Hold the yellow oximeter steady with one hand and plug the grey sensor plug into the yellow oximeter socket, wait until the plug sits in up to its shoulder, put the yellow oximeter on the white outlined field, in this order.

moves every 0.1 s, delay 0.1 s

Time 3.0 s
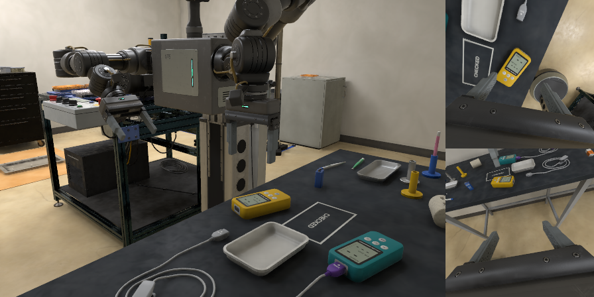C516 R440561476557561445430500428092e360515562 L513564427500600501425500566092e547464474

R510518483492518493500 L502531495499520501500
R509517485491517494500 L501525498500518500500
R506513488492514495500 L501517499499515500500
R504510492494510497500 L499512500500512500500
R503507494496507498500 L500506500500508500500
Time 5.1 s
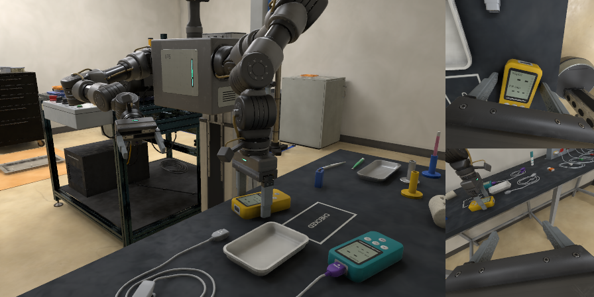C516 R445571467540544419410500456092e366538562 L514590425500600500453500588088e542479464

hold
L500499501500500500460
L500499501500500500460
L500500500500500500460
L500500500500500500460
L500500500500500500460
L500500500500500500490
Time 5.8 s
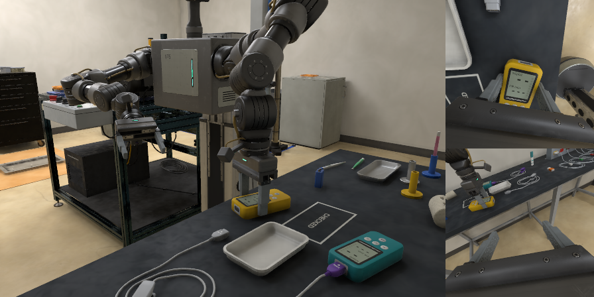C516 R445571467540544419410500456092e366538562 L514590425500600500453500588065e542479464

L500498500500500500490
L499488501500499500490
L496478501500497500500
L489478503499491500500
L481485505499485500500
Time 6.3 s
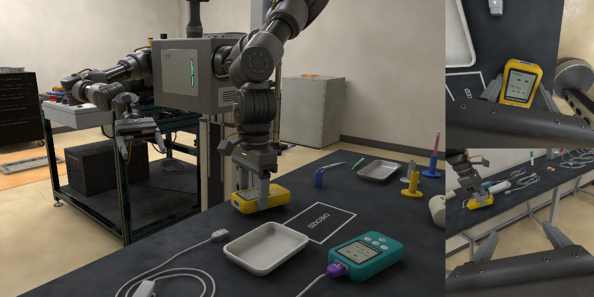C516 R445571467540544419410500456092e366538562 L513586425500600500451500587064e543477465

R499500501 L476494506500481500500
L474498505501480500500
L475500506501480500500
L475499506500480500500
L475498507499479500500
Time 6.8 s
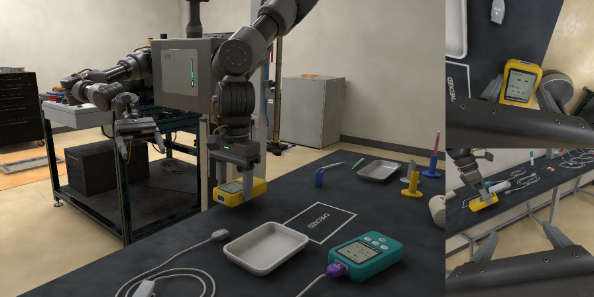C516 R445571467540544419410500456092e365538562 L502584428500600500426500567064e538475464

L474499507500479500500
L474499507500480500500
L475500506500480500500
L475499506500479500500
L475499507500479500500
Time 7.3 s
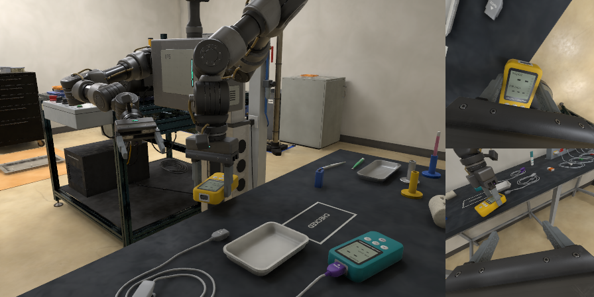C516 R445571467540544419410500456092e365538562 L490584430500600500408500538064e531476462

L474499507500480501500
L474500506500480501500
L475500506500480500500
L475499506500479500500
L475499507500480500500
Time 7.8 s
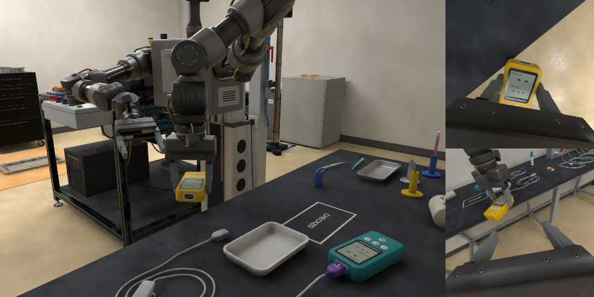C516 R445571467540544419410500456092e365538562 L478584433500600500400500505064e522477460

L475499506500480500500
L475500506500480500500
L475500506500480500500
L476500506501481501500
L479499505501483501500
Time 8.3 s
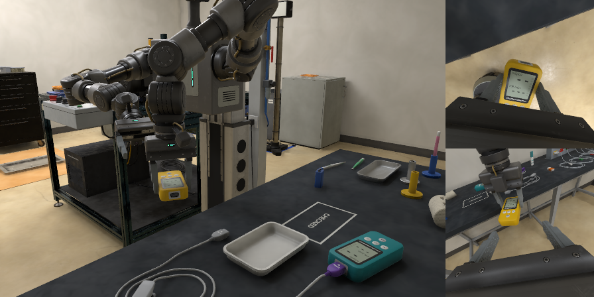C516 R445571467540544419410500456092e365538562 L466584436500600500404500472064e513478459

L485499504500487500500
L489499503500491500500
hold
L497499501
L499499501
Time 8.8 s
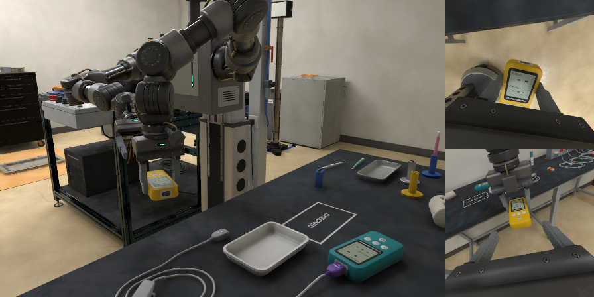C516 R445571467540544419410500456092e365538562 L460584437500600500410500456064e508479459

L500499501500499500500
hold
hold
hold
R504506492500500500494
R509512483
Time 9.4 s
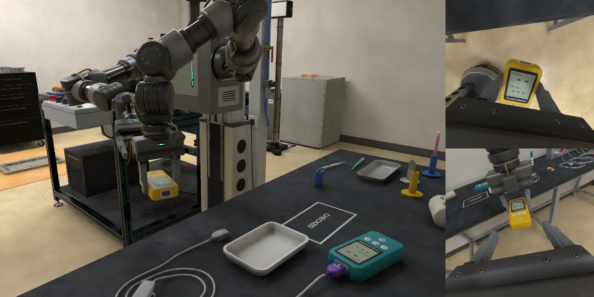C516 R445571467540544419410500456092e365538562 L460584437500600500411500455064e508479459

R514519473
R516521469
R517523467
R516522469
R513518474
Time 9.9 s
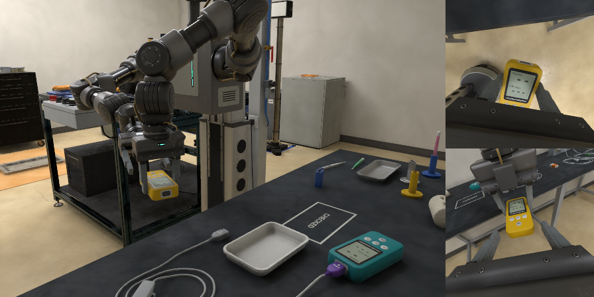C516 R451579455540544420411500455086e378542556 L460584437500600500411500455064e508479459

R510513481
R506507489
R502503495
R500501499
hold
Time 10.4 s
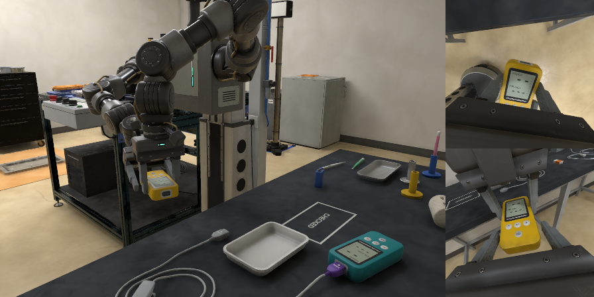C516 R455585447540544420410500456086e388544552 L460584437500600500411500455064e508479459

hold
hold
hold
R500500501500500500460
R500500501500500500460
R500500500500501500460
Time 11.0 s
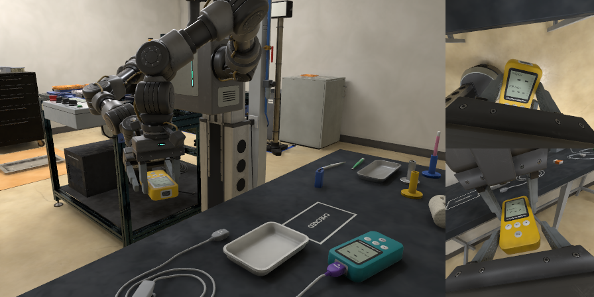C516 R455585447540544419410500456077e388544552 L460584437500600500411500455064e508479459

R500499500500500500460
R500499500500500500490
R500499500500500500490
R500499500500500500490
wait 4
L499500501499500500522
hold
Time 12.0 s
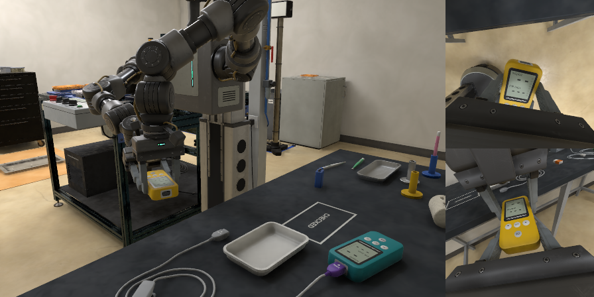C516 R455585447540544420410500456064e388544552 L460584437500600500411500455064e508479459

hold
L500500500500500500500
R500499501
hold
L500493501
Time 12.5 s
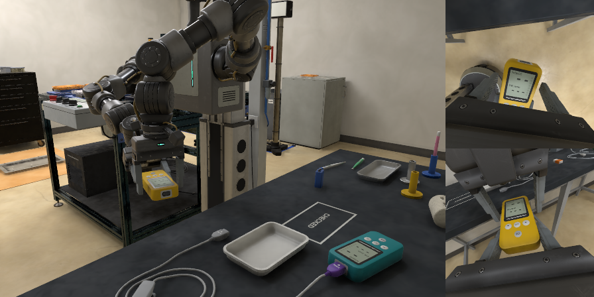C516 R455585447540544420410500456064e389544552 L460584437500600500411500455086e507479459

L500482501
L503473497500503500500e509487505
L508471491499509500500
L513479485499514500500
L516491480499518499500
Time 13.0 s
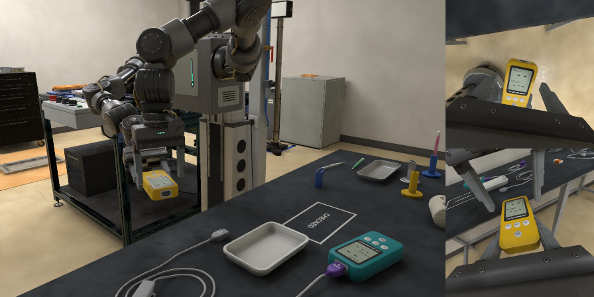C516 R455585447540544420410500456064e388544552 L461576436500600500409500459086e510475461

L518501478499520499500
L518505477499521499500
L519505477498521500462
L519504477498520500500
L519504477498520500500
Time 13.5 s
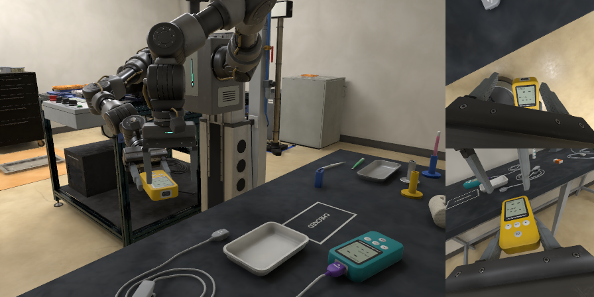C516 R455585447540544420410500456064e388544552 L469575426500600498400500491086e513474461

L518504477498521500500
L518505477498521500500
L518504478499521500500
L519504477499520500500
L519504477498520500500
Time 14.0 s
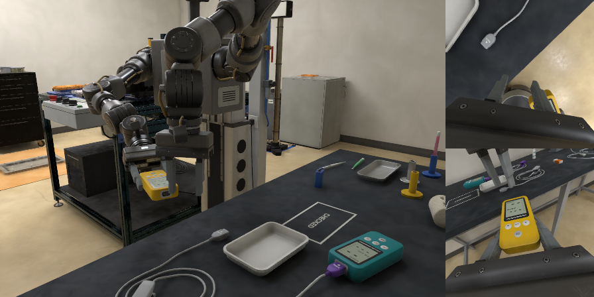C516 R455585447540544420410500456064e388544552 L478578415499600496403500525048e516476460

L518505477498521501500
L518504478498521501500
L518504478499521501500
L518504478499520500500
L516504479499519500500
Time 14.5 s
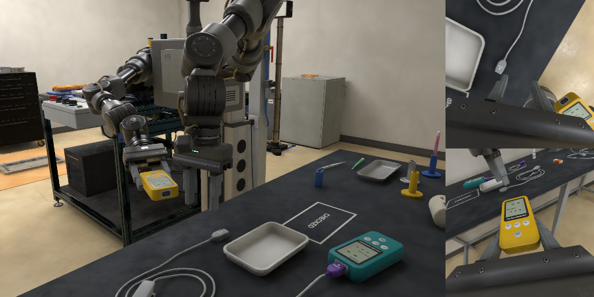C516 R455585447540544420410500456064e388544552 L487580404496600495417500556048e517479459

L514503482498516501500
L510502487499512501500
L508501492499508501500
L503500495499505500500
hold
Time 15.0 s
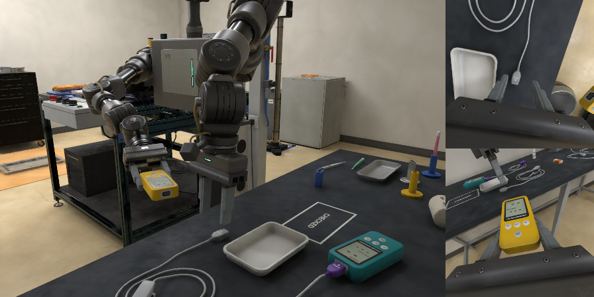C516 R455585447540544420410500456064e388544552 L493581396493600495433500575048e517482457

L500500500
L501499501500500500500
hold
L500499500
hold
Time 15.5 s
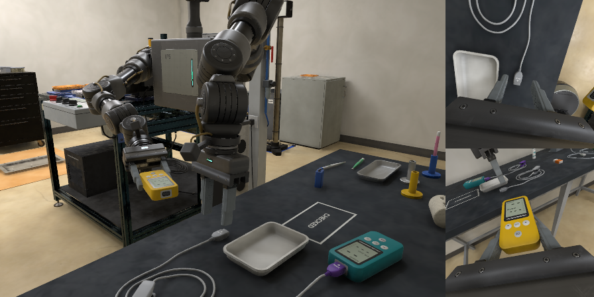C516 R455585447540544420410500456064e388544552 L494581395493600494435500576048e517483457

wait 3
L500499501
hold
L500499501
hold
hold
L502510501500500500494
L503520501500499500500
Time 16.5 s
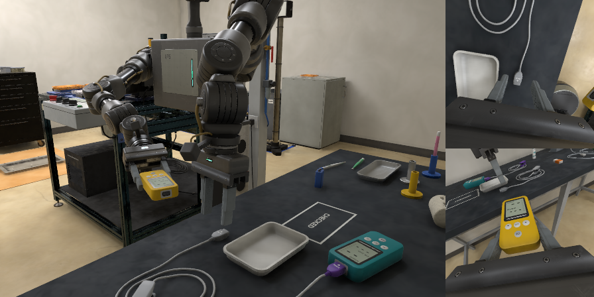C516 R455585447540544420410500456064e388544552 L494581395493600494435500576048e517483457

L503526500
L501522499
L500514500
L499506501
hold
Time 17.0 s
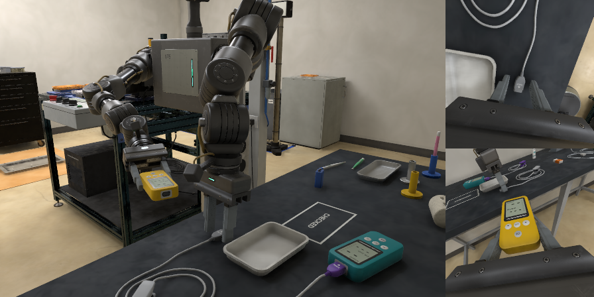C516 R455586447540544420410500456064e388544552 L494591395494600494434500575042e516489455

L500500501
hold
hold
hold
L500499501500500500460
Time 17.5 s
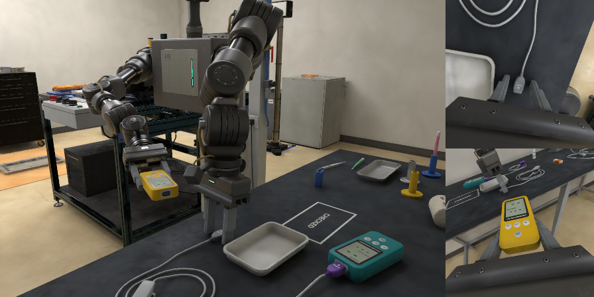C516 R455585447540544420410500456064e388544552 L494592395493600494434500575042e516489455

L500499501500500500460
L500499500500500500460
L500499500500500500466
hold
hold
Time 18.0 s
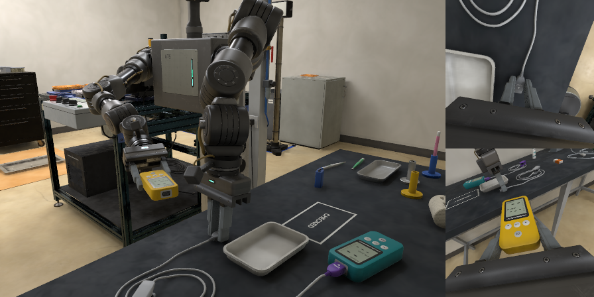C516 R455585447540544420410500456064e388544552 L494591395493600494434500575019e516489455

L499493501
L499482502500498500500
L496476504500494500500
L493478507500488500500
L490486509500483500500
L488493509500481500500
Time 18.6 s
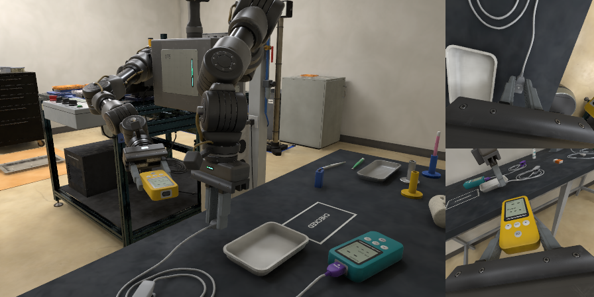C516 R455585447540544420410500456064e388544552 L493584396494600494429500570020e517484457

L488497509500480500500
L488498509500480500500e501500500
L489498510500480500500
L489498510500480500500
L488497510500480500500
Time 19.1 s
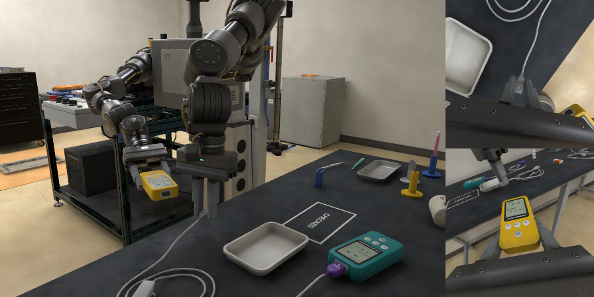C516 R455585447540544420410500456064e388544552 L488582401496600492410500544019e517482458

L488497510500480500500
L488497510500480500500
L488498510500480500500
L489498509500480500500
L489498510500480500500
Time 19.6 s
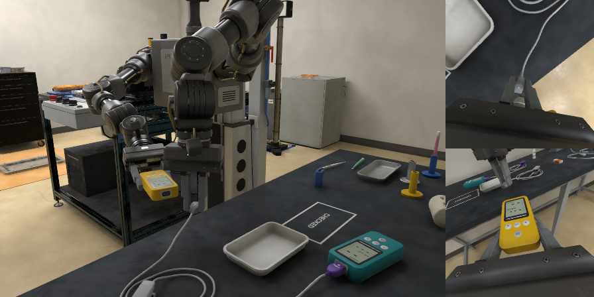C516 R455585447540544420410500456064e388544552 L482581405499600491401500511019e516482458

L488498510500480500500
L488497510500480500500
L488498510500480500500
L488498511500480500500
L487500514500481500500
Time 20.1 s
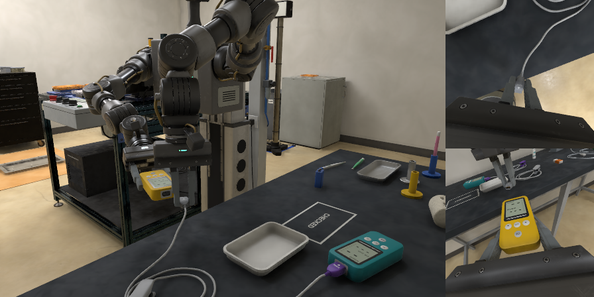C516 R455585447540544420410500456064e388544552 L476580409502600491402500478019e513481458

L486502518500483500500
L486506521500488500500
L487508522501494500500
L491507517
hold
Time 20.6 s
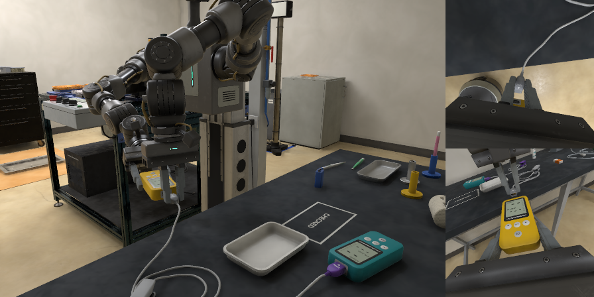C516 R455585447540544420410500456064e388544552 L470582417504600492410500456019e510482458

L499501503
hold
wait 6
R500498501 L498499503499499500500
L497499504498499500500
L496499506498499499500
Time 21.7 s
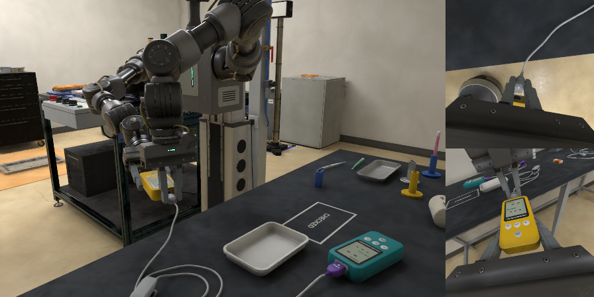C516 R455585447540544420410500456064e388544552 L469584420504600492411500455019e510482458

L497499506499499499500
L497499506
L497499505
L498499505
L498499505
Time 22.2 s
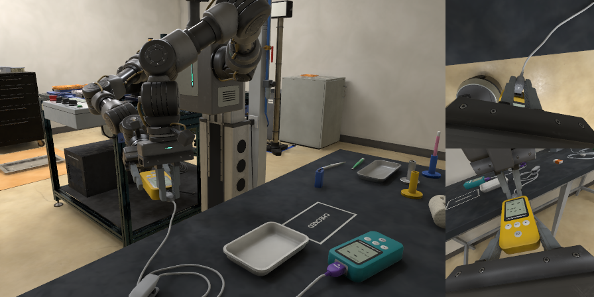C516 R455585447540544420410500456064e388544552 L467583422505599491411500454019e509481458

R500499500 L498500506
R501499499 L497500506
R501499498 L496500507
L495499508
R502498496 L495499509
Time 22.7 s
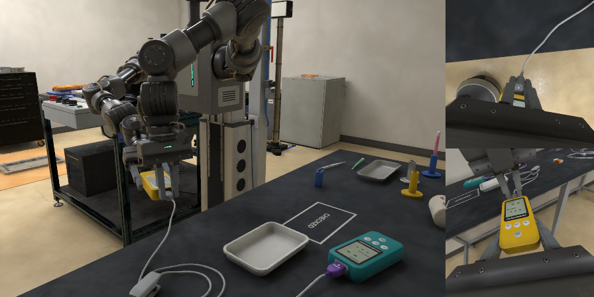C516 R455585447540545420410500456064e388544552 L467583424506599490411500454019e509481458

L495499509
hold
hold
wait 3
R502498496 L498500504
R502499498 L499500501
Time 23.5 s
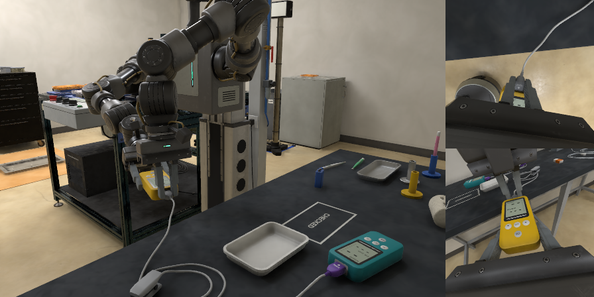C516 R455585447540545420411500455064e388544552 L466583425506599489411500454019e508480458

L500500499
R501499499 L501499498501500501500
L501499498
R500499501
hold
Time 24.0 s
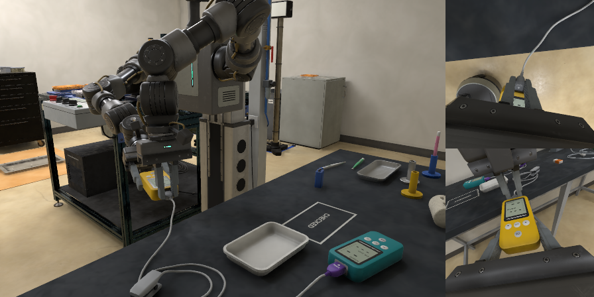C516 R455585446540544420410500456064e389544551 L466583424505599491411500454019e509481458

hold
L500500500499500500540
L500500500499500500540
L500500500500500500540
L500499500500500500540
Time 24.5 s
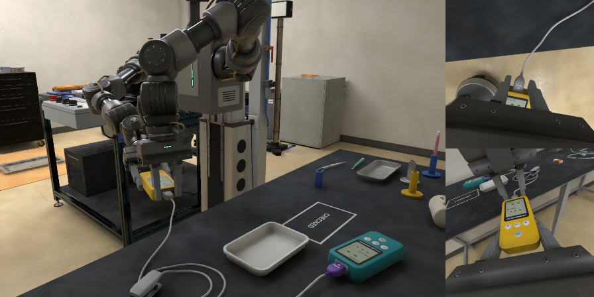C516 R455585447540544420410500456064e388544552 L466583424505599490411500454043e509481458

L500499500500500500538
hold
hold
hold
L499500504
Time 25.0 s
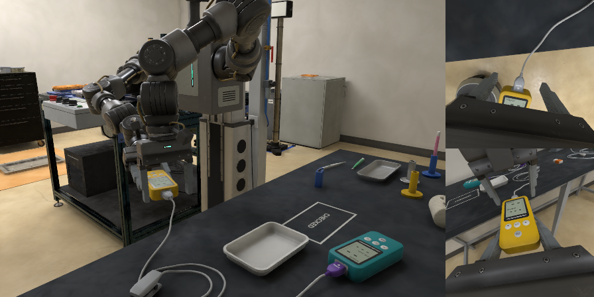C516 R455585447540544420410500456064e388544552 L466583424505599490411500454088e509481458

L496501509501500501500e502503499
L493501516503500501500e502503499
L490502521504501502500
L488502524505501502500
L488502525505501502500
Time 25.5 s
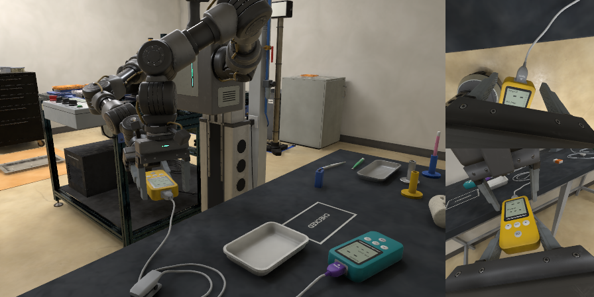C516 R455585447540544420410500456064e388544552 L464584430503600494411500455088e509481458

L489502523505500502500
L492501517503500502500
L495501511502500501500
L498500506
hold
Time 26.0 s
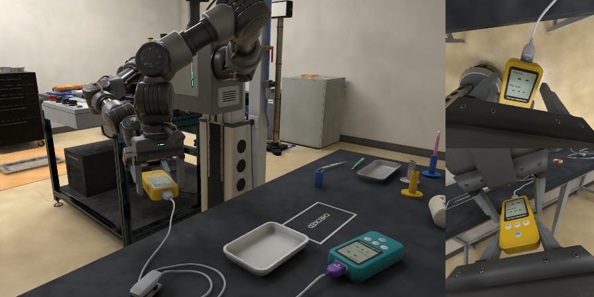C516 R455585447540544420410500456064e388544552 L460585438500600499411500455088e509482458

hold
hold
L500499500500500501460
L500499500500500501460
L500500500500500500460
L500500501500500500460
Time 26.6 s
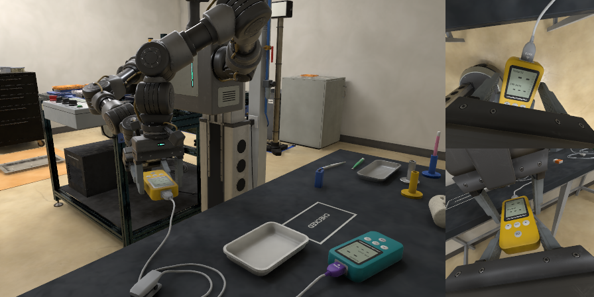C516 R455585447540544420410500456064e388544552 L459585438500600500411499455074e509482458

L500500501500500500490
L500500501500500500490
L500500500500500499490
hold
hold
L500500501500500500500
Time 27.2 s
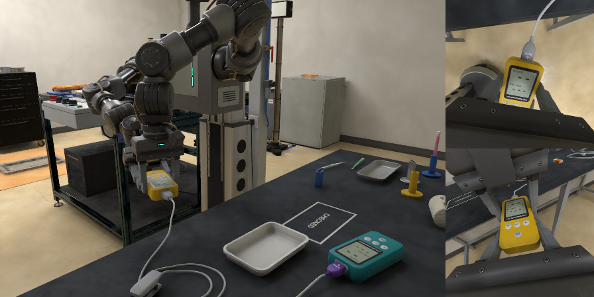C516 R455585447540544420410500456064e388544552 L459585438500600500411500455064e509482458

hold
R500498501
hold
hold
R500498500499500500521
hold
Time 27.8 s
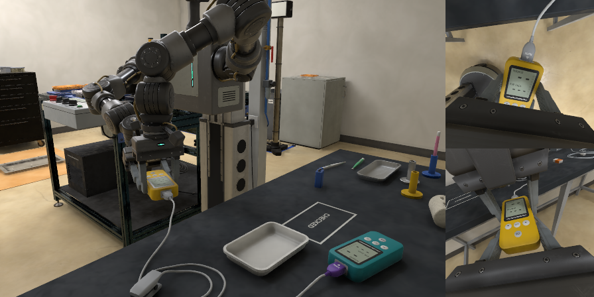C516 R455585447540545420410500456064e388544552 L459585439500600500411500455064e509482458

hold
hold
R498498505 L503497495
R494493512 L508494485500501500500
R489486522 L519493476500503500500
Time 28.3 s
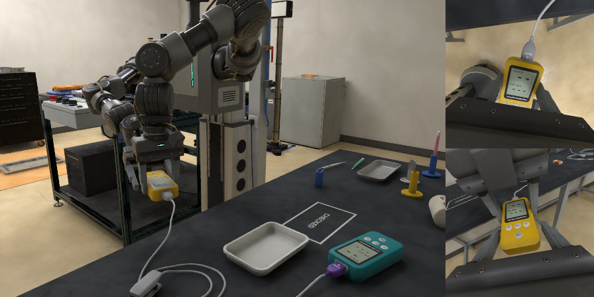C516 R455585447540544419410500456085e388544552 L460585438500600500411500455064e509482458

R485479530 L530492471500507500500
R483476534 L540493474500512500500
R483475535 L546495481499517500500
R486479531 L548498488499520500500
R489483524 L548499491500520500500e537500504
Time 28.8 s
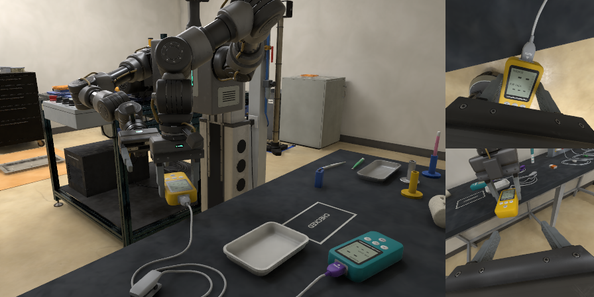C516 R448576460539544419410500456085e372541558 L474582427500600500405500469064e519481458

R493490515 L547499491500520500500e536503504
R496495507 L548500491500520499500
L548500491500521499500
L548499491500521500500
L547498491500520500500
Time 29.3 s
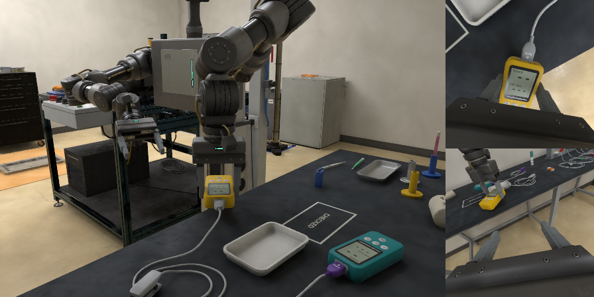C516 R445571467540544419410500456085e366538562 L497582422500600500400500502064e536481461

L547499491499520500500
L548499491499520499500
L547499491500520499500
L548499491500520499500
L547499491500520500500
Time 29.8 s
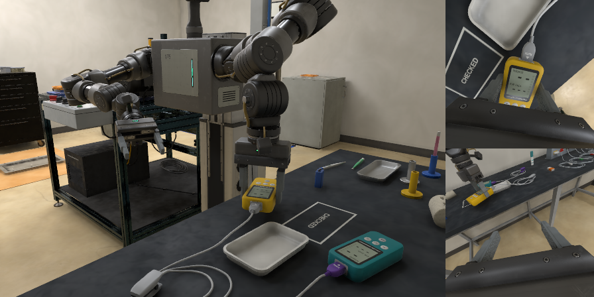C516 R445571467540544419410500456085e366538562 L520582418500600499406500535064e549482465

L547500492500520500500
L546499491500520500500
L540505493500517499500
L530513494500513499500
L518519497500508499500
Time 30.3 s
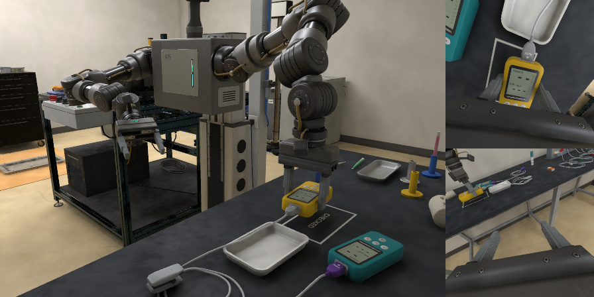C516 R445571467540544419410500456085e366538562 L542583414499600500423499563064e557483469

L508520499
L502515500499501500500
L500508500
hold
L500502501500500500500
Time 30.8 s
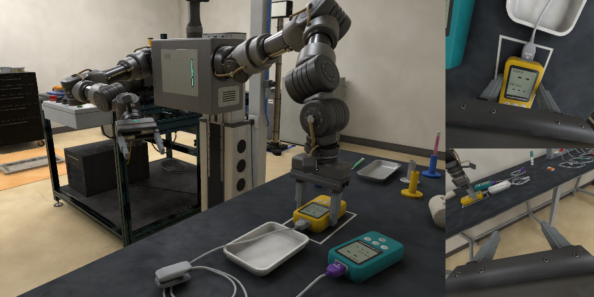C516 R445571467540544419410500456085e366538562 L547590413499600499428500569064e558488467

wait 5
R500500499
L500501500
hold
hold
L500502500500500500522
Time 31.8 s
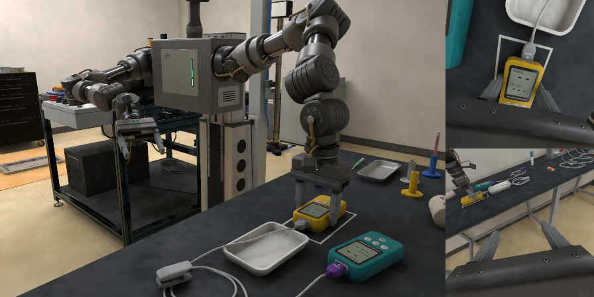C516 R445571467540544419410500456085e366538562 L547591413499600500428500569064e558488467

hold
hold
hold
hold
hold
